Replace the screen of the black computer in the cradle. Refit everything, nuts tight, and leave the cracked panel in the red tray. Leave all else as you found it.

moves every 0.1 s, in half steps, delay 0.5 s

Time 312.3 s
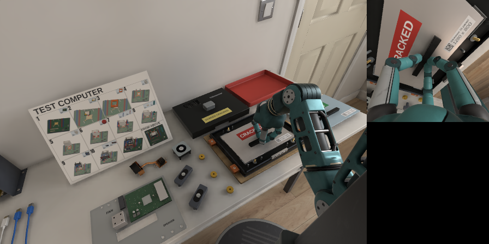C543 R560633360500600500544500410009t500477652i506504653m494504653e570602283

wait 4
R500496502
hold
hold
hold
R500488500
R500478498
R500466500
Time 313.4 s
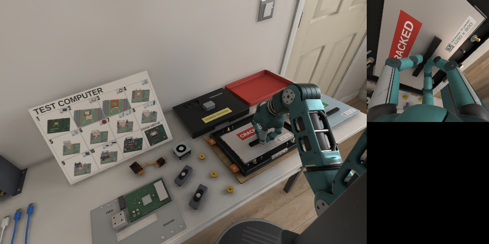C543 R560633360500600500544500410005t500479651i505503651m495503651e570602284

R500462500
R500472500
Rt500533479
hold
hold
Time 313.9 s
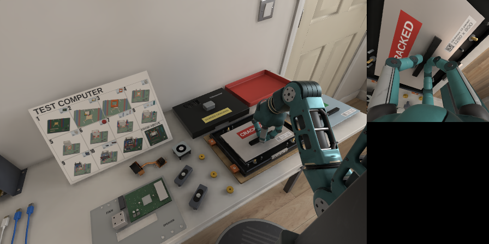C543 R560631360500600500544500410005t500479651i505503651m495503651e570602285

hold
hold
R500500500
hold
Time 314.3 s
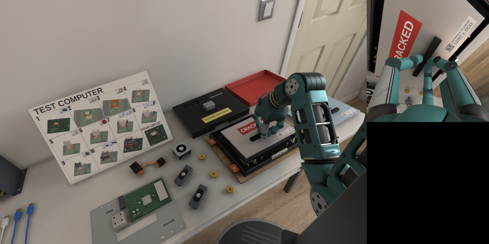C543 R560626360500600500544500410005t500479651i505503651m495503651e570602288

hold
R500498500
hold
R502496502
R505482513
R510470531
R519476564
R527492592
R532500607
R533500610
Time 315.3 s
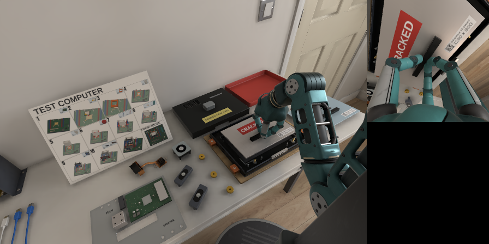C543 R560625360500600500544500410005t500479651i505503651m495503651e570602288

R534498608
R532498607
R533498610
R532500607
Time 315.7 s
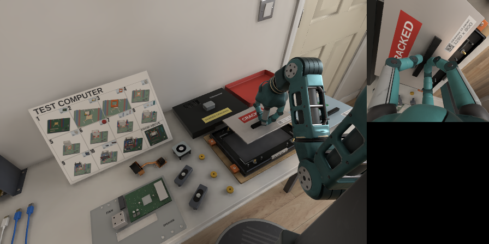C543 R564622375500600500544500410005t500479651i505503651m495503651e570602302

R533500610
R532500607
R532498607
R532500607504500501500
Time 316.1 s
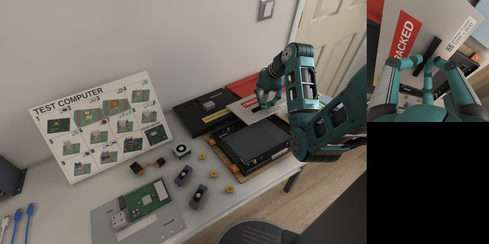C543 R571622398500600499544499410005t500479651i505503651m495503651e572597323

R531504601
R528508594
R519528570
R510558539
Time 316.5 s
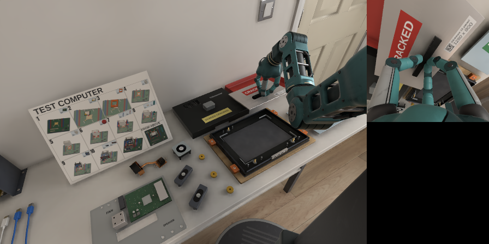C543 R578623421500600499544499410005t500479651i505503651m495503651e576588341

R503568513
R501550504
R500526502
hold
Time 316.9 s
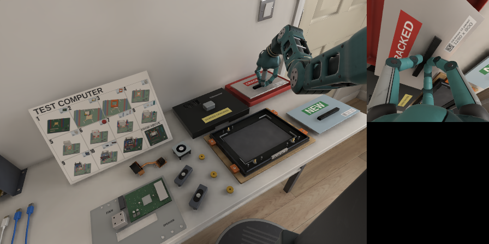C543 R584624439500600499544499410005t500479651i505503651m495503651e580572359

hold
hold
hold
Rt500524487i472484475m528484475
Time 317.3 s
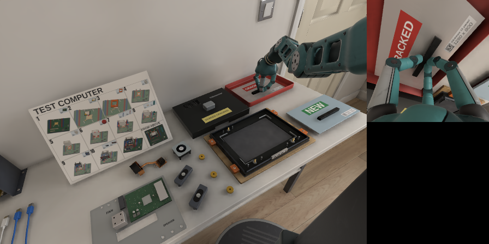C543 R585636445500600500544500410005t500479651i505503651m495503651e582563365

R500500498t500507497i491495494m509495494
Rt500499500i501500500m499500500
Rt500499500
R500500500t500499500i501501500m499501500
Rt500499499i501501499m499501499
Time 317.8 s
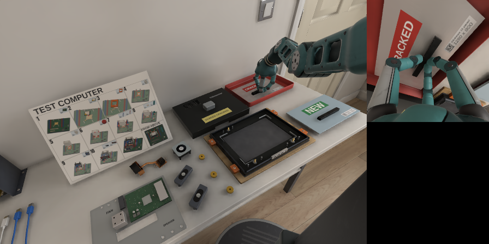C543 R585636445500600501544501410005t500479651i505503651m495503651e582562366

Rt500494500i507504500m493504500
Rt500486500i517510500m483510500
Rt500486501i518511501m482511501
R500498500t500493501
R500486500t500500501
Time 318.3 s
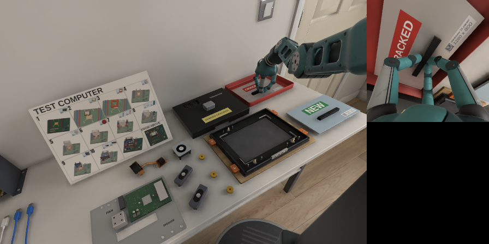C543 R585636445500600501544501410011t500476652i507504652m493504652e582563365

R500466500t500504500
R508450490t500505500
R522442472t500505500
R542458450
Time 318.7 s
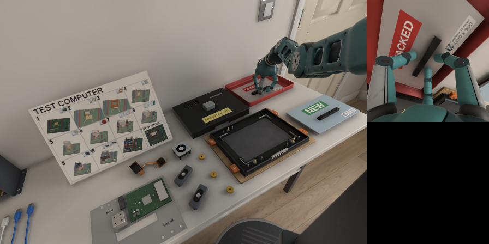C543 R585636445500600501544501410044t500462652i523513652m477513652e582563365

R558482433t500502500
R566502422
R569506421
R567508420
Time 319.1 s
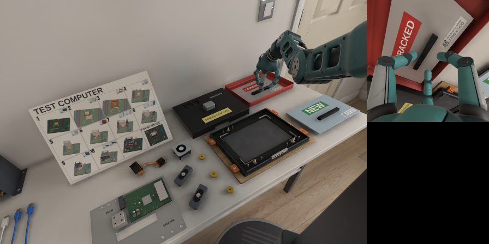C543 R586630444500600501545501410048t500465652i527516652m473516652e582566363

R567508420
R567506420
R568506423
R568506423
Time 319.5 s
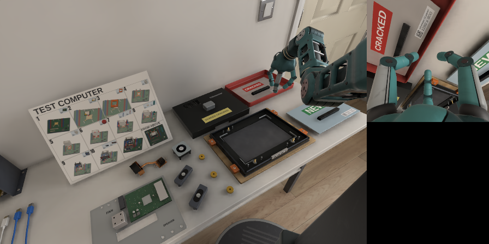C543 R596625431500600501544501410046t500468652i527516652m473516652e586577352

R566506422
R566506422
R564506424
R555506436
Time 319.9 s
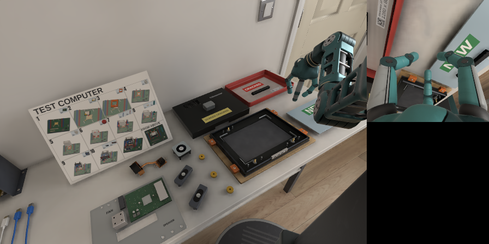C543 R612626412500600501544501410046t500469652i527516652m473516652e591586340

R541504452
R524502473
R508502490
hold
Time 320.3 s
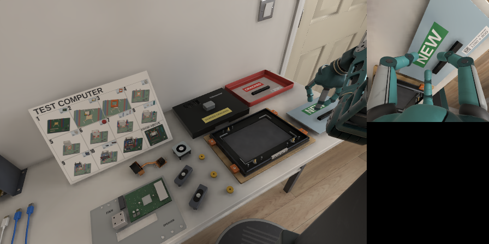C543 R627627396500600501544501410046t500469652i527516652m473516652e596590330

R500500500
hold
hold
R500502502
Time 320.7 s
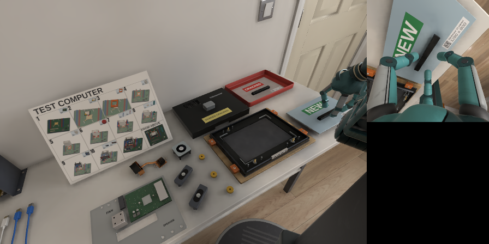C543 R634628387500600501544501410046t500469652i527516652m473516652e599591325

R500510502t500505500i496498500m504498500
R500518500498500500500
R500522500t500505500i496498500m504498500
R500520500t500505500i496498500m504498500
R500512500t500505500i496498500m504498500
Rt500505500i496498500m504498500
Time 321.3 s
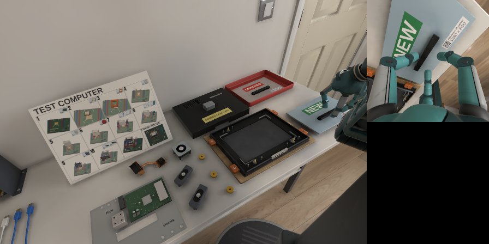C543 R634628387500600501544501410046t500469652i527516652m473516652e599591325

R500500500t500499500i496498500m504498500
Rt500498500i496498500m504498500
Rt500498500i496497500m504498500
Ri496497500m504498500
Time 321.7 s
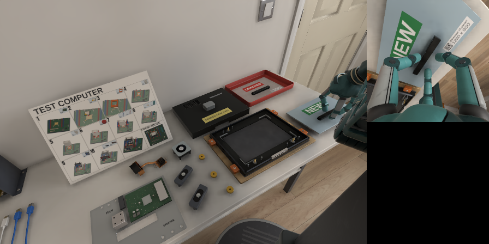C543 R634632387500600500544500410035t500475652i523513652m477513652e598591325

Ri496497500m504498500
Ri495497500m504497500
Ri495497500m504497500
Ri495497500m505497500
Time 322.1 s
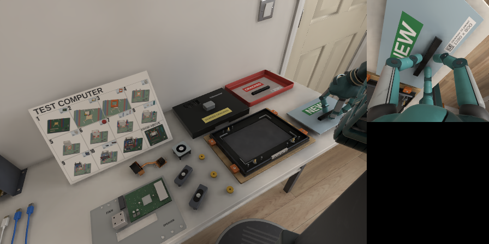C543 R634633387500600500544500410027t500476653i518511653m482511652e598591325

Ri499500500m505497500
Rm505497500
Rm505497500
Rt500501500i498499499m502499499
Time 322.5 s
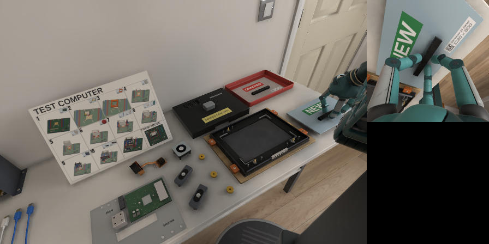C543 R634633387500600500544500410020t500476653i513508653m486508653e598591325

Rt500515494i482489489m517490488
Rt500528485i468481473m531482471
Rt500535477i463479461m538478458
Rt500534478i465480463m537479460
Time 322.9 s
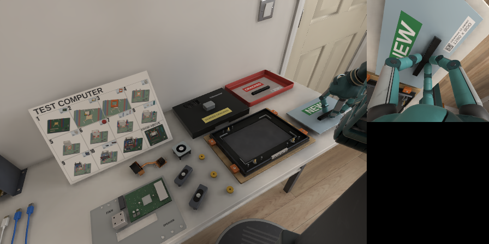C543 R634633387500600500544500410015t500476653i510506653m490506653e598591325

hold
hold
hold
R500486500
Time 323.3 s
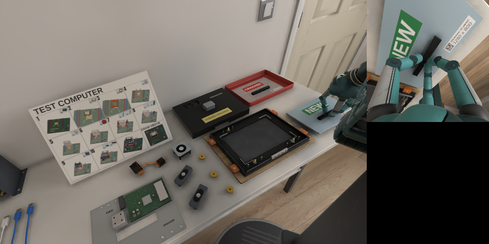C543 R634633387500600500544500410006t500479652i505503650m495503651e598591325

R500474500
R500468500i465480463
R500470500
R500480500
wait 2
R494480499
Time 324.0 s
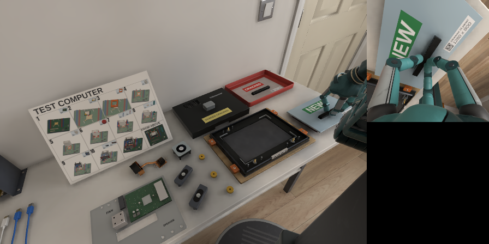C543 R634632387500600500544500410005t500479651i505503650m495503651e598591325

R485462495
R454464484
R422480471
R405492465
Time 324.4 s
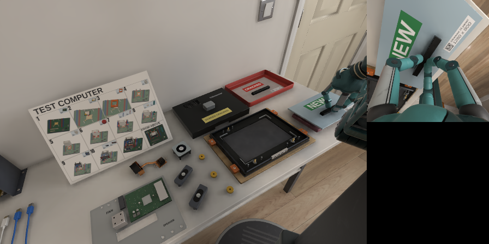C543 R634627387500600500544500410005t500479651i505503650m495503651e599590326

R401498464500500498500
R401502464
R401502464
R403500464
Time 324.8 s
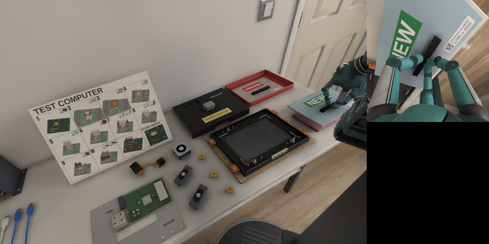C543 R630622386500600500544500410005t500479651i505503650m495503651e597591325

R401500464
R401500464
R403500464
R403500464
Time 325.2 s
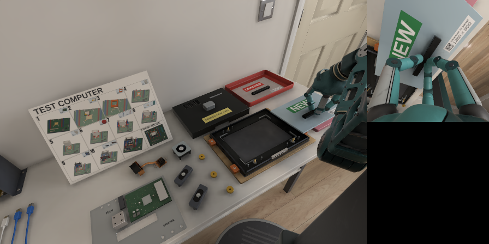C543 R610621378502600500544499410005t500479651i505503650m495503651e585598316

R403500464
R405500465
R411504466502500500500
R438516476
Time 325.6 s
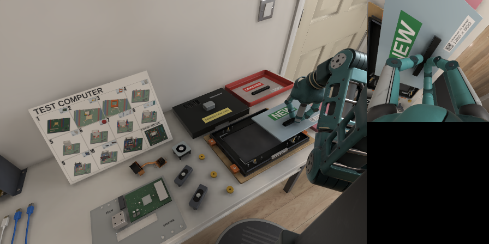C543 R589621371502600500544499410005t500479651i505503650m495503651e574601305

R466524486
R489518495
hold
R500500502
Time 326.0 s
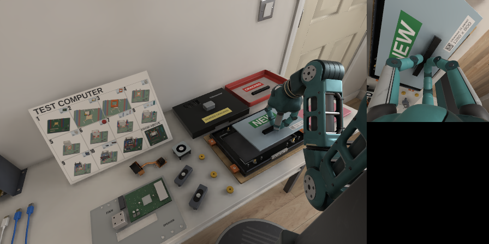C543 R569622363502600500544499410005t500479651i505503650m495503651e569602294

hold
hold
hold
hold
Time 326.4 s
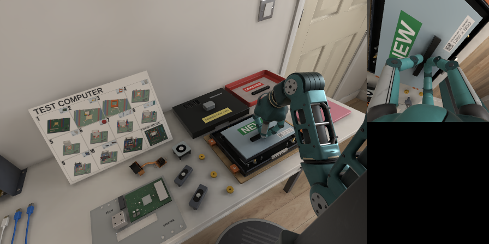C543 R560626360502600500544499410005t500479651i505503650m495503651e570602288

R500504498500502500500
R500518498
R498532498
R500528500
R500516500
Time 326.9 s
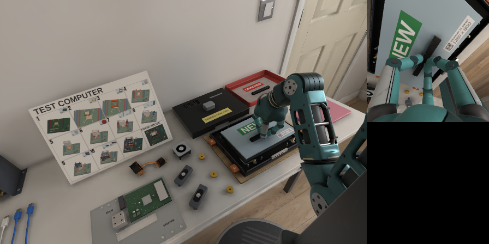C543 R559626360502600500544500410005t500479651i505503650m495503651e570602288

R500508500
R500506500
R500504500
hold
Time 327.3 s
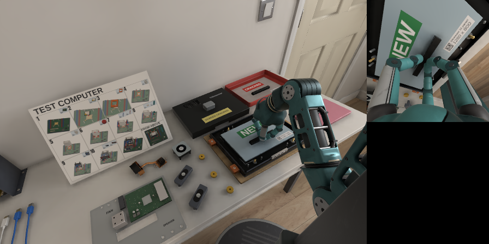C543 R559631360502600500544499410005t500479651i505503650m495503651e570602285

hold
Rt500526485i472484474m530483472
R500498500t500509496i489494493m512493493
Rt500499500i501500500m499500500
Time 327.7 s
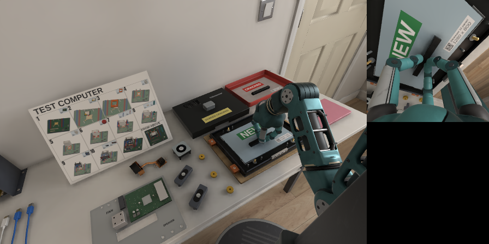C543 R559632360502600500544499410005t500479651i505503650m495503651e570602284

R500498500t500499500
Rt500499500i501501500m499501499
Rt500499499i501501499m499501499
Rt500495500i506504500m494503500
Rt500488500i516509501m482510500
Rt500490501i516509502m479512500
Rt500496501m487507501
R500494500t500501500i506503501m496503501
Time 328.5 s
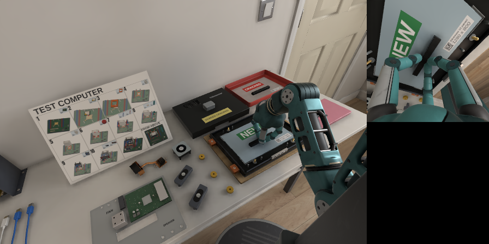C543 R559632360502600500544500410011t500476652i507504651m493504652e570602284

R500484500t500503500e500484500
R500472500t500504500e500468498
R500460500t500504500e500458498
R500450498e499458504
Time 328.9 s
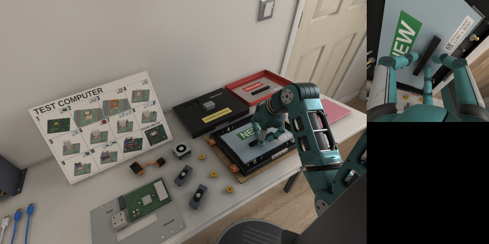C543 R559632360502600500544500410031t500468652i516510651m483510652e570602284

R500446500e499458506
R500452500e499458504
R500458500e500458502
R500462500e500458500
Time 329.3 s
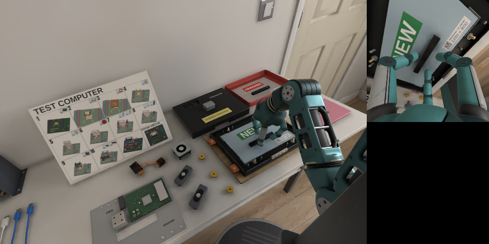C543 R559629360502600500544500410044t500468652i525514652m474515652e570599284

R500460500e500458500
R500458500e500458500
R500458500e500458500
R500460500e500458500
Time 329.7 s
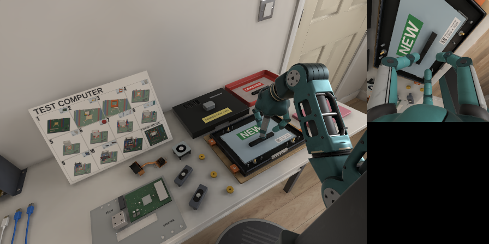C543 R559618360502600500544500410042t500471652i525514652m474515652e570590285

R500460500e500458500
R500460500e500458500
R500458500e500458500
R500460500e500458500
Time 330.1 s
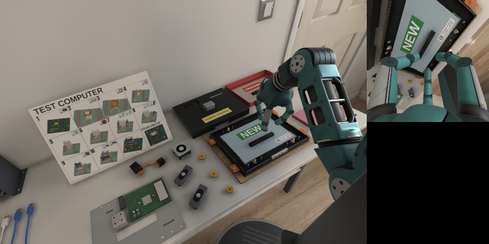C543 R559610360502600500544500410042t500471652i525514652m474515652e570581285

R500462500e500458498
R500470500e501458494
R500480500e501468494
hold
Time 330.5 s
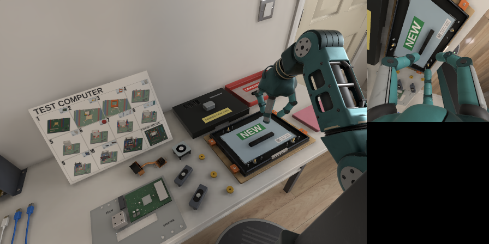C543 R559601360502600500544500410042t500471652i525514652m474515652e570572285

hold
hold
hold
hold
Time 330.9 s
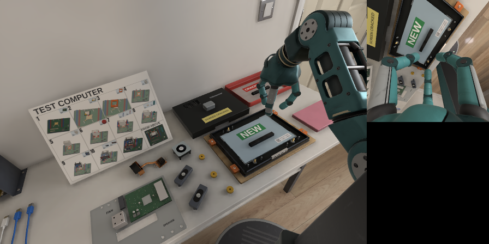C543 R559593360502600500544499410042t500471652i525514652m474515652e570563284

B493500500
B479500500
B465500500
B459500500
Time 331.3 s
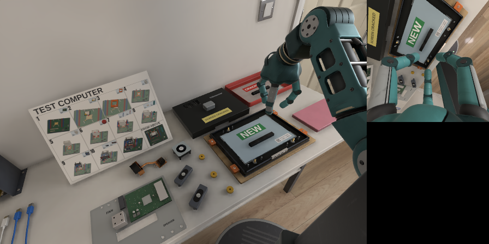C543 R559592360502600500544500410042t500471652i525514652m474515652e570561284

B464500500
B478500500
hold
hold
hold
